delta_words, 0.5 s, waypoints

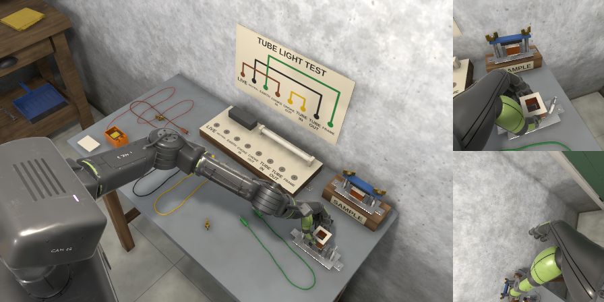R 277 673 106, 34 7 94, 87 35 -35, 96, tips 15 -12 123, 21 106 124, 4 106 125, -13 107 122, -28 104 102. L 264 967 549, 40 83 -39, -69 -1 -73, 37, tips 16 -20 124, 21 -72 125, 4 -72 125, -12 -68 121, -28 -70 109. Base. Camera 1048, 0 75 66, 100 -1 0

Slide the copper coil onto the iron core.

R tipaway 0 L down 11 tipaway 0 close 15t501480495i500512497m500506498r500503499l500500500 B500500500
